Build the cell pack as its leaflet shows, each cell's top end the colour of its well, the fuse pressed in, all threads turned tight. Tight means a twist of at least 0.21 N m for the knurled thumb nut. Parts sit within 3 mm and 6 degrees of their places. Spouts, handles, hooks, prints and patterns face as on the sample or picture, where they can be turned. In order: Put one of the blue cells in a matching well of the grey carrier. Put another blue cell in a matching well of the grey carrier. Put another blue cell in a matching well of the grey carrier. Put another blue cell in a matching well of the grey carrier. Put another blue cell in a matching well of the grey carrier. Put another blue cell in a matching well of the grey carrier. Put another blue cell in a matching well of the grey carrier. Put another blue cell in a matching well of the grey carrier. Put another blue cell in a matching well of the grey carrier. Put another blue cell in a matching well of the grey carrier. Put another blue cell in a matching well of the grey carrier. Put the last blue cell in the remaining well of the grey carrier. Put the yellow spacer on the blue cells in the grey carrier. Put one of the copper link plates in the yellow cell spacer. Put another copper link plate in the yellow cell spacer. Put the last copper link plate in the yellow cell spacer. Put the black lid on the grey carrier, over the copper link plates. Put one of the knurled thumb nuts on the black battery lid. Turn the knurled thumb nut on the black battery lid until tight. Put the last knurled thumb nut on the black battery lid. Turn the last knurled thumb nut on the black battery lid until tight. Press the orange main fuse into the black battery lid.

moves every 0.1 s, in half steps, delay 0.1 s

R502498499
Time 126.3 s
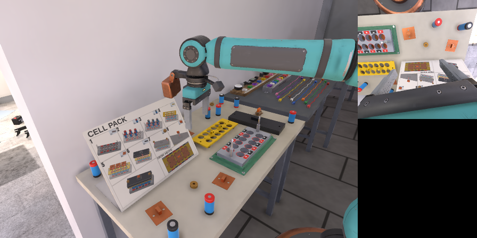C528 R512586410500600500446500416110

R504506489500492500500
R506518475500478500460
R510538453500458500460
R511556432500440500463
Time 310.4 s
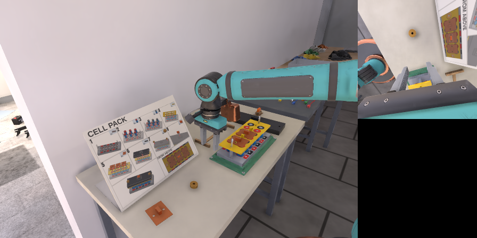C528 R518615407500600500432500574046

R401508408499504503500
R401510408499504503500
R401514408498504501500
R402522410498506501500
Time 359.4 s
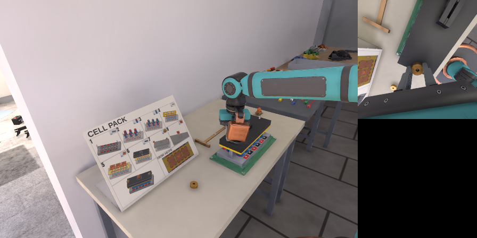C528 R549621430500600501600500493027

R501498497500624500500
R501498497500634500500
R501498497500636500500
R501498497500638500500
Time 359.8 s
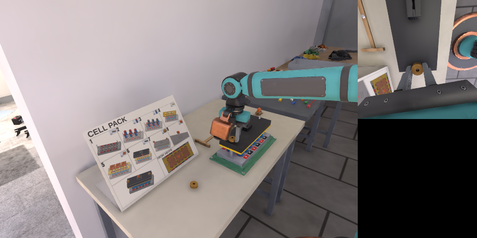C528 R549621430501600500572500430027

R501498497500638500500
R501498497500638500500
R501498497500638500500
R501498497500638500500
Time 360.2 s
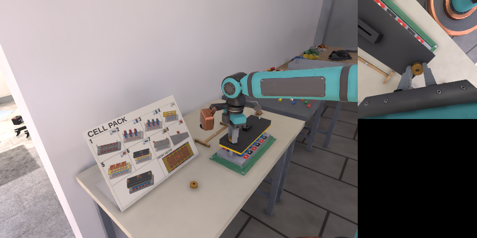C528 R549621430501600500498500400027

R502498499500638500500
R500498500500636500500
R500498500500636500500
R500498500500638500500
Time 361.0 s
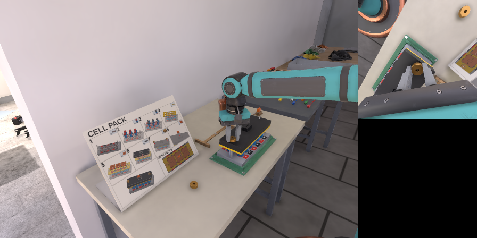C528 R549621430500600499400500507027

R502496499500638500500
R502496499500636500500
R502496499500636500500
R502496499500636500500
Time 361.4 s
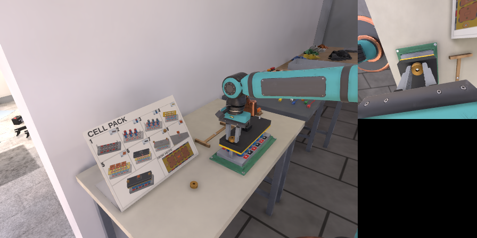C528 R549622430499600500429500571027

R502496499500638500500
R502496499500638500500
R502496499500638500500
R502496499500628500500
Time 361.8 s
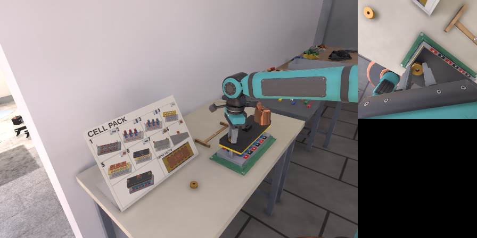C528 R549622430499600500512500599027

R502496499500588500500
hold
R502496499500512500500
hold
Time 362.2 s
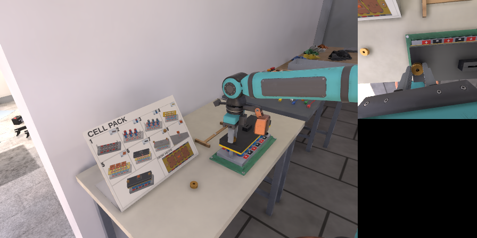C528 R549622430499600501557500582027

hold
R502496499500500500511
hold
hold
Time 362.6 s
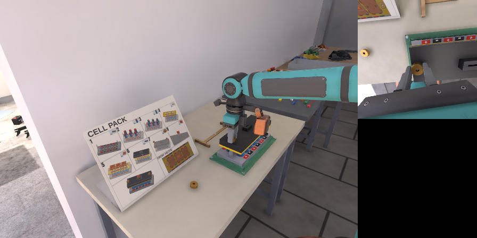C528 R549621430499600501558500582038

hold
R502498499500490500500
R502498499500452500500
R501498497500410500500
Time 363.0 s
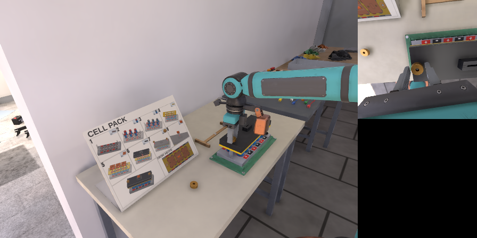C528 R549621431499600500551500586038

R501498497500378500500
R501498497500368500500
R502498499500364500500
R502498499501364502500
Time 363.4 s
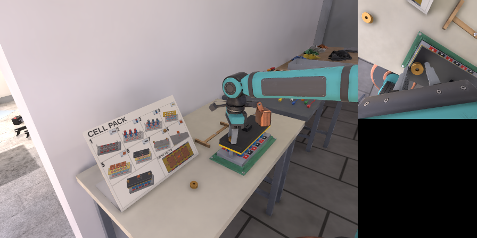C528 R549621430499600500480500598038

R502498499501364502500
R501498497501366502500
R501498497502364499500
R501498497502362499500
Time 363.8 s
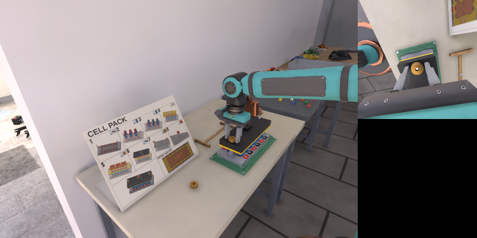C528 R549621430499600499416500554038

R502498499500360500500
R504498498501358502500
R502498499501358502500
R504498498501358502500
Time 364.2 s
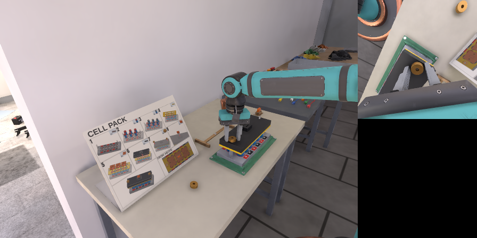C528 R549621430500600499403500474038

R502498499500358500500
R502498499500358500500
R502498499500360500500
R501498497500360500500
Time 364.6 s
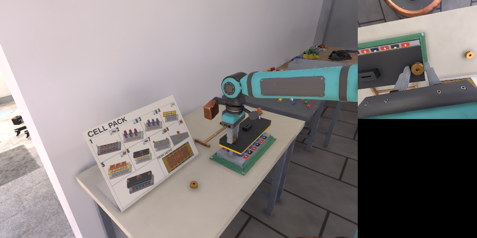C528 R549621430501600500455500411038

R502498499498360501500
R502498499498358501500
R502498499500358500500
R502498499500358500500
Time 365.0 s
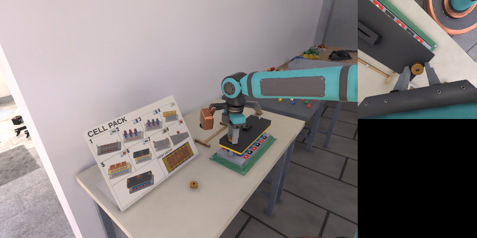C528 R549621430501600500536500407038

R502498499500358500500
R500498500500358500500
R500498500500360500500
R502498499500362500500
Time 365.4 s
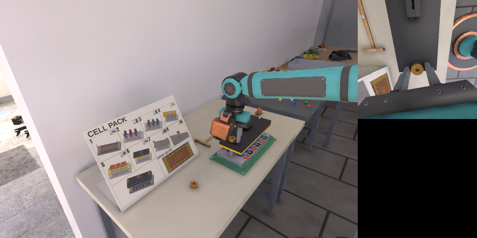C528 R549621430500600501593500464038

R502498499500388500500
R502498499500426500462
R499498498500464500500
hold
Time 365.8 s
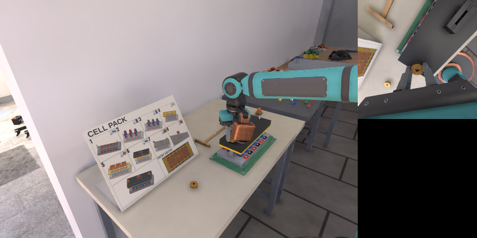C528 R549621430500600501599500516027

hold
hold
R502498499499528498500
R502498499499570498500
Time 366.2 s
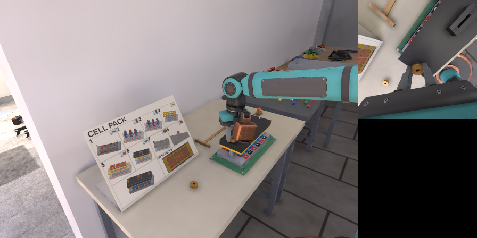C528 R549621430500600501599500515027

R502498499499608498500
R502498499500628500500
R501498497500632500500
R501498497500634500500
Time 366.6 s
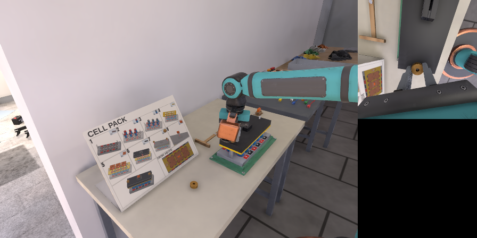C528 R549621430500600501591500458027

R501498497500632500500
R501496497500632500500
R499496498500632500500
R499496498500634500500
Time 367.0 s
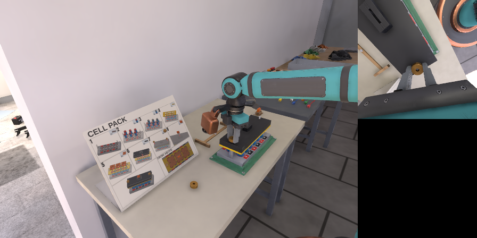C528 R549621430501600500525500403027

R499496498500634500500
R499496498500634500500
R500496500500632500500
R500496500500632500500
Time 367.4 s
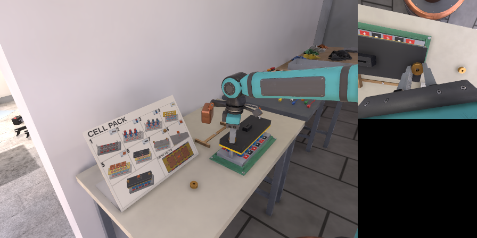C528 R549622430501600499449500414027

R500496500500632500500
R500496500500632500500
R500496500501632502500
R500496500501634502500
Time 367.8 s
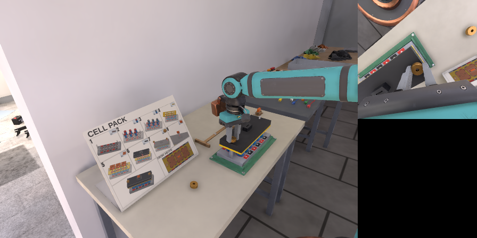C528 R549622430500600499403500475027

R500496500500634500500
R500496500500634500500
R500496500500632500500
R500496500500632500500
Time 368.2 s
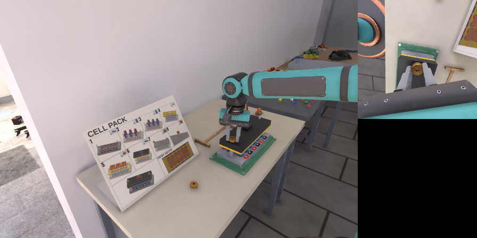C528 R549622430499600499409500542027

R500496500500632500500
R500496500500632500500
R501496502500634500500
R503496501500634500500
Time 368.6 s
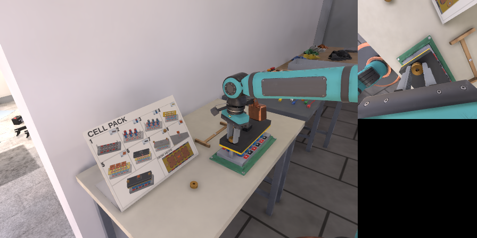C528 R549622430499600500475500597027

R503496501500634500500
R502496499500632500500
R502496499500604500500
R502496499500562500500
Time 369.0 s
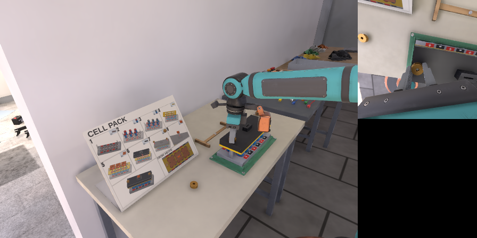C528 R549622430499600501549500587027

hold
R502496499500506500500
hold
hold
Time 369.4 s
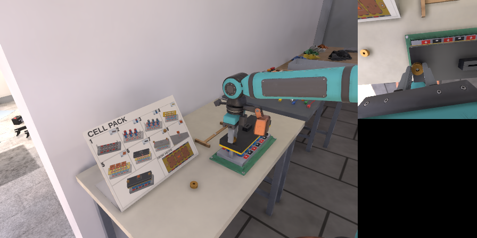C528 R549622430499600501558500582027

R502496499500500500511
hold
hold
hold
hold
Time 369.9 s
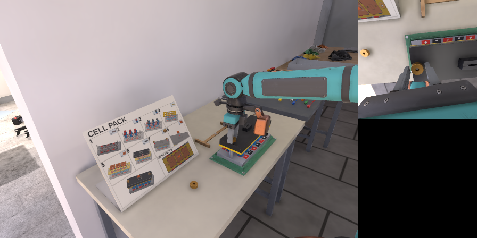C528 R549621430499600501558500582038

R502498499500474500500
R502498499500432500500
R501498497500392500500
R501498497500374500500
R501498497502370499500
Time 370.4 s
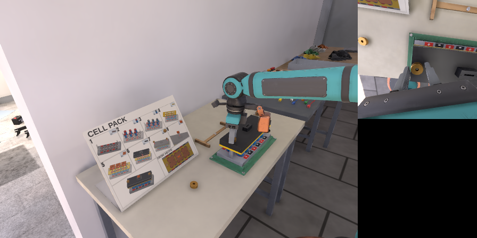C528 R549621430499600500521500598038

R502498499502368499500
R502498499502368499500
R501498497500368500500
R501498497500370500500
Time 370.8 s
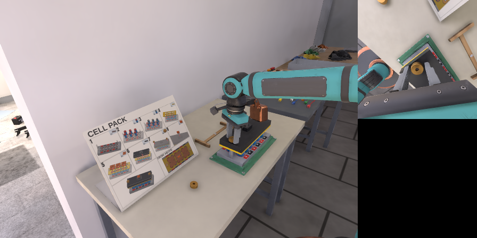C528 R549621430499600500455500589038

R501498497500370500500
R502496499500368500500
R502496499500368500500
R502498499501368502500
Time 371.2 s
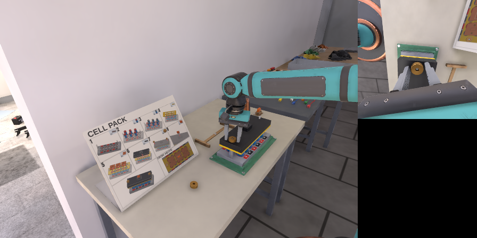C528 R549621430500600499403500522038

R502498499501370502500
R502498499501370502500
R502498499500370500500
R501498497500368500500
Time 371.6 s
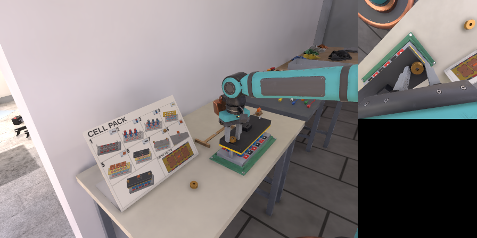C528 R549621430500600499415500448038

R501498497500368500500
R502498499500368500500
R502498499500370500500
R502498499500370500500
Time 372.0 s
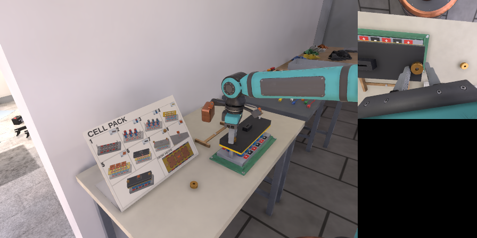C528 R549621430501600500476500403038

R502498499498370501500
R502498499498368501500
R502498499500368500500
R502498499500392500500
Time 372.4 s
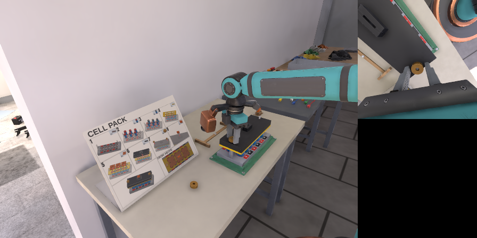C528 R549621430501600500551500414038

R502498499500428500500
R502498499500466500500
R500498500500488500500
hold
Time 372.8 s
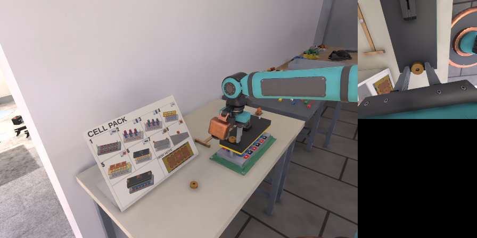C528 R549621430501600501581500442038

R502498499500500500462
hold
hold
hold
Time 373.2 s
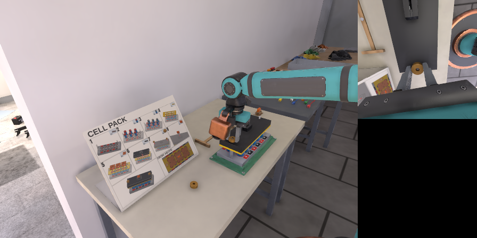C528 R549621430501600500582500442027

hold
R501498497500528500500
R501498497500572500500
R501498497500612500500
R501498497500630500500
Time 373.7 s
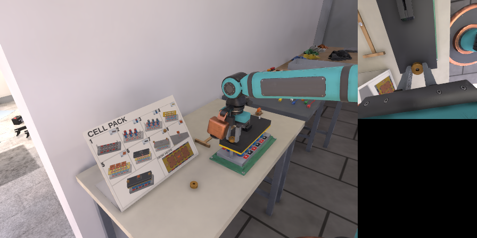C528 R549621430501600500566500425027

R501498497500636500500
R501498497500636500500
R501498497500636500500
R502498499500636500500
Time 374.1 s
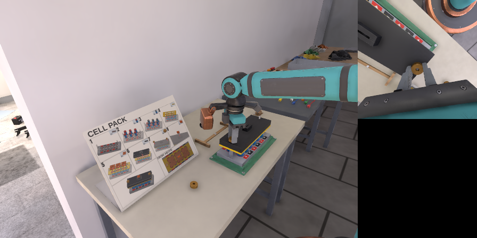C528 R549621430501600500503500400027

R502498499500638500500
R502498499500638500500
R500496500500636500500
R500496500500636500500
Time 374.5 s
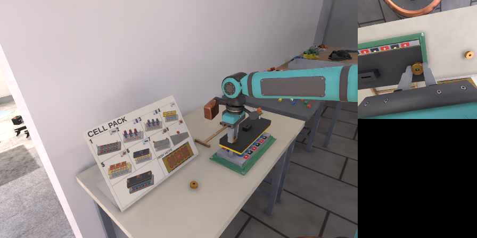C528 R549621430500600499430500429027

R500496500500636500500
R500496500500638500500
R500496500500638500500
R502496499500636500500
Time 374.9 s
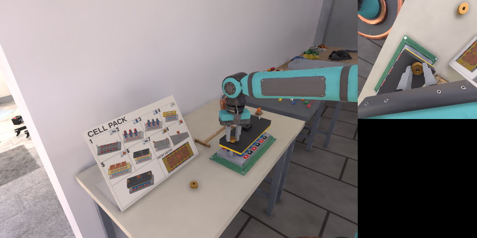C528 R549621430500600499400500502027

R502496499500626500500
R502496499500608500500
R502496499500592500500
R502496499500584500500
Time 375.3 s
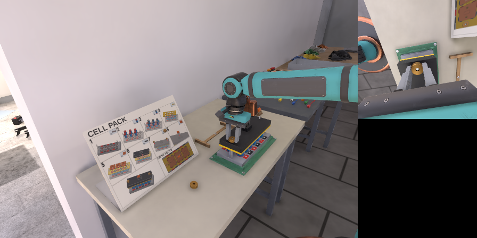C528 R549622430499600500433500574027

R502496499500566500500
R502496499500540500500
R502496499500518500500
hold
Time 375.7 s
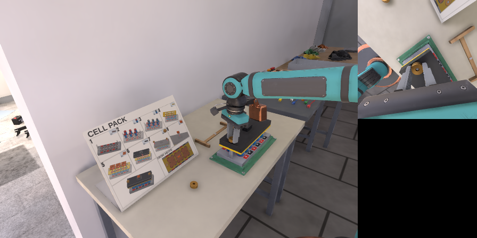C528 R549622430499600500461500592027

hold
R502496499500504500517
hold
hold
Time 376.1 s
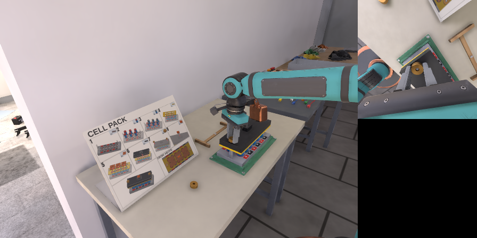C528 R549621430499600500462500593040

hold
hold
R499484498500498500500
R497464495500494500508
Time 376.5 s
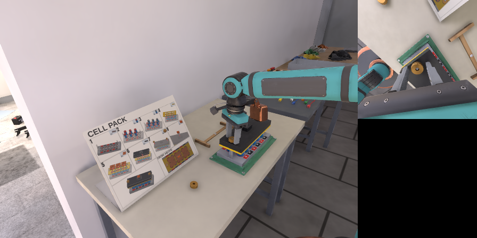C528 R549621430499600500464500593044

R479450479500478500500
R449450456500458500500
R420462432500440500500
R402476419500432500500
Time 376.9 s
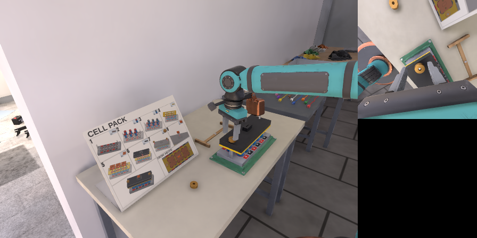C528 R542613425500600500446500584052

R398488414500428500500
R397496413498428501500
R399510413499428503500
R400528415499428503500
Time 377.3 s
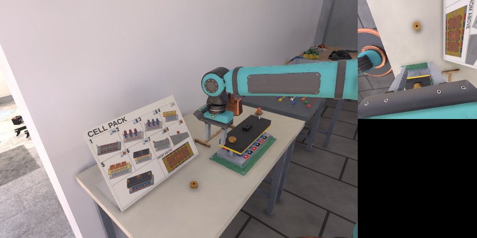C528 R524612411500600500416500555052

R410552422499426503500
R420576432498426501500
R440598450498428501500
R460610464498432501500
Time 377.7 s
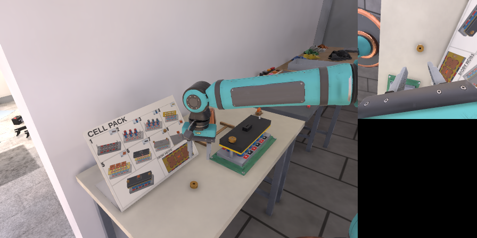C528 R510623399500600500401500514052

R479602479499442503500
R490580489499456503500
R498550496499472503500
hold
